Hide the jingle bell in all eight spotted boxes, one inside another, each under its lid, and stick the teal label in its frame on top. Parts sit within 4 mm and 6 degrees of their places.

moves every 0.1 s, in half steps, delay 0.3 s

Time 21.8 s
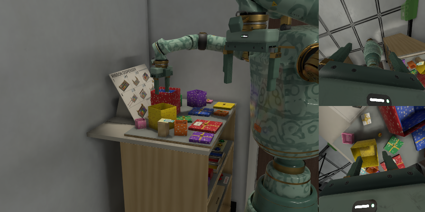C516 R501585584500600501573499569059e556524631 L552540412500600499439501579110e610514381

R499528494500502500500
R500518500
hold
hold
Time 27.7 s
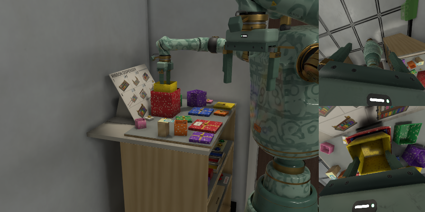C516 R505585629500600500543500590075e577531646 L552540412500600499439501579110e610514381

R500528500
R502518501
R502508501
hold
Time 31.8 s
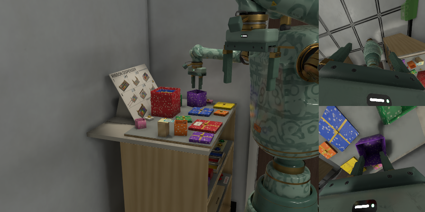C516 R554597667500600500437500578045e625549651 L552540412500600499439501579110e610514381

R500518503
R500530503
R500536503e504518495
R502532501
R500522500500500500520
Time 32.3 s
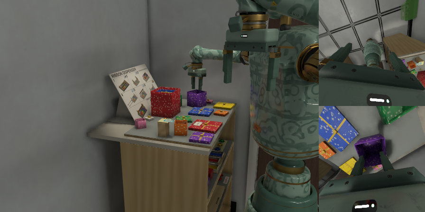C516 R554599667500600500437500577045e625549651 L552540412500600499439501579110e610514381

R500512500
hold
hold
hold
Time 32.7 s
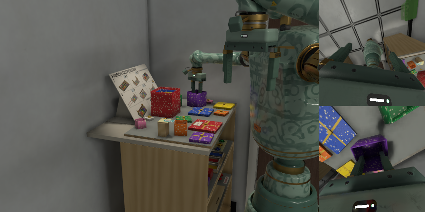C516 R554606667500600500437500577045e625552650 L552540412500600499439501579110e610514381

hold
R500490500
R500478500
R498456499
R498438496e496482505
R488420490500496500500e487476507
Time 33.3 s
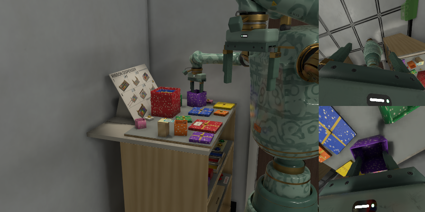C516 R554606667500600500437500577061e625551650 L552540412500600499439501579110e610514381

R475408483500494500500e474468510
R463408473500490500500e460464512
R455414464500488500500e450464511
R446420459500486500500e440462511
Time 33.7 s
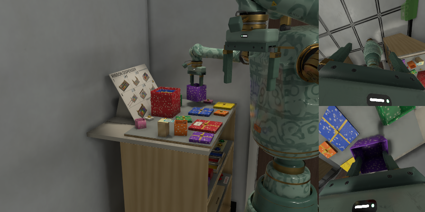C516 R554596667500600500436500577061e624548651 L552540412500600499439501579110e610514381

R441424455500484500500e431466506
R438430453500484500500
R438438453500484500500
R435458450500482500500
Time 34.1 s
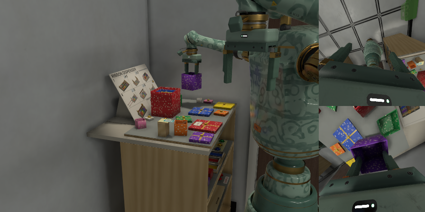C516 R545577660500600500431500572061e614540653 L552540412500600499439501579110e610514381

R428474445500482500500
R422486440500480500500
R418494437502478501500
R422498440502480501500
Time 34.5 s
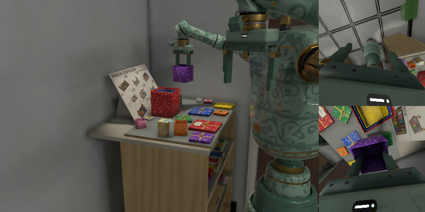C516 R530563649500600500421500562061e599533653 L552540412500600499439501579110e610514381

R432504448500482500500
R450512463499486502500
R468522477500492503500
R485524490500496503500
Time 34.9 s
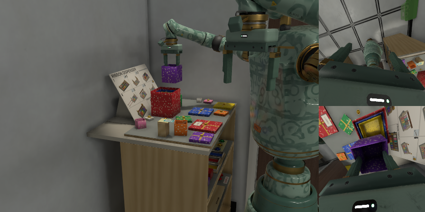C516 R513562636501600501413500549061e582529648 L552540412500600499439501579110e610514381

R494522498
R500512500
hold
hold
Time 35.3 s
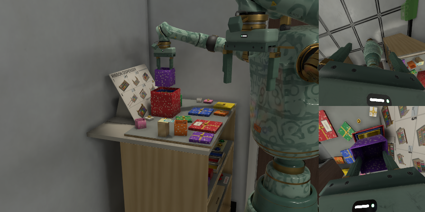C516 R506565630500600500410500543061e574529645 L552540412500600499439501579110e610514381

R504506495
R505516494
R504534495498500499500
R502550497
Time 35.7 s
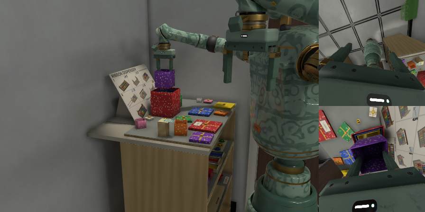C516 R505567630500600500410500543061e575529645 L552540412500600499439501579110e610514381

R501564498
R502570501
R502572501
R500572500
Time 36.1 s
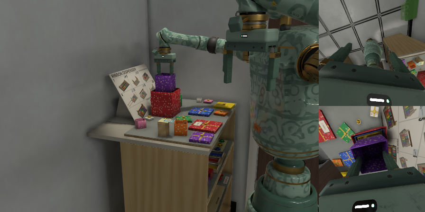C516 R506574628500600500410500543061e576531646 L552540412500600499439501579110e610514381

R500570500
R500568500
R500554500e498506499
R500540500
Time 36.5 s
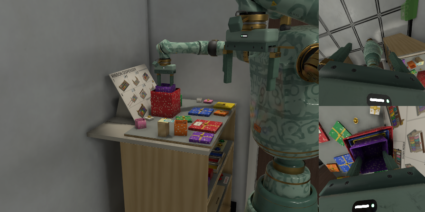C516 R506590629500600499410500543061e577535646 L552540412500600499439501579110e610514381

R500526500
R503520500
hold
R502502501
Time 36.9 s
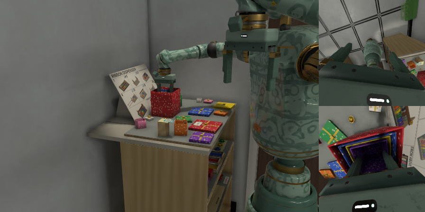C516 R505602629500600499410500543061e576537646 L552540412500600499439501579110e610514381

hold
hold
R502502501500500500490
hold
hold
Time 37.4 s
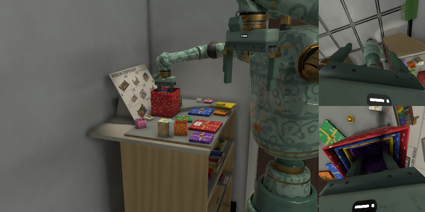C516 R506604628500600499410500543061e576538646 L552540412500600499439501579110e610514381

hold
R501492498
R500484500
R500466500
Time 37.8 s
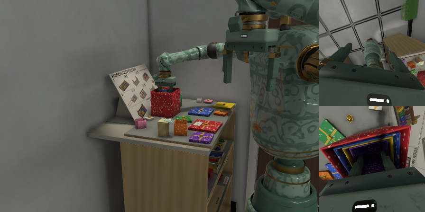C516 R506605629500600499410500543051e576538646 L552540412500600499439501579110e610514381

R500444500
R502432501
R505432504
R509444517500502500480
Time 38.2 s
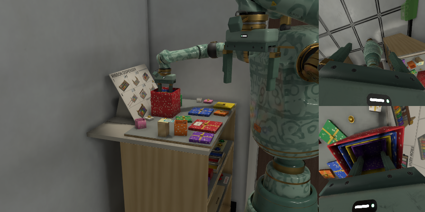C516 R506601629500600499410500543051e576537646 L552540412500600499439501579110e610514381

R514460537500504500500
R524476560500508500500
R532486582500510500500
R537498591500510500500
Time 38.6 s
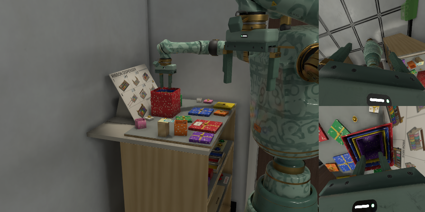C516 R507587631500600500410500544031e578534647 L552540412500600499439501579110e610514381

R534512589501510498500
R530530581501510498500
R528548577502510501500
R524556563502508501500
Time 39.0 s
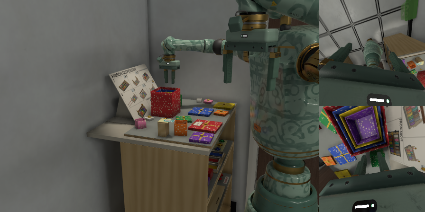C516 R513585648500600499413500550031e585534650 L552540412500600499439501579110e610514381

R517556542
R508548522
R503534510502502501500
R502520501
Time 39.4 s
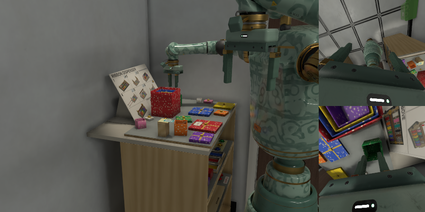C516 R518595663500600500417500555031e590535651 L552540412500600499439501579110e610514381

R501508498500500500500
hold
hold
hold
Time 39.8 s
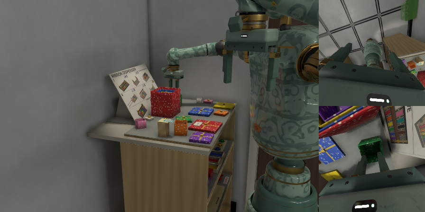C516 R519602665500600500417499556031e591536651 L552540412500600499439501579110e610514381

R500508500
R500518500
R499532502
R499538502
R502534501
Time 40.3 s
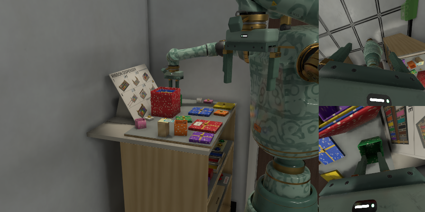C516 R519603665500600500417500556031e590536651 L552540412500600499439501579110e610514381

R500522500500500500520
R500510500
hold
hold
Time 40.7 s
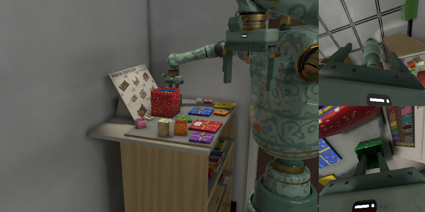C516 R519610665500600500417500556036e589537651 L552540412500600499439501579110e610514381

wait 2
R501494498
R501480498
R500456497
R498436493500498500500
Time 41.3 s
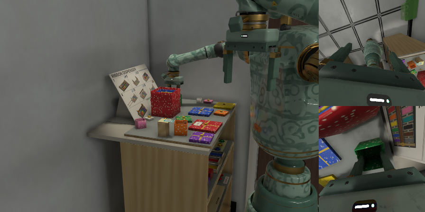C516 R519611665500600500417499556048e588537651 L552540412500600499439501579110e610514381

R496416486
R495404481500498500500
R493398477500498500500
R492398475500496500500
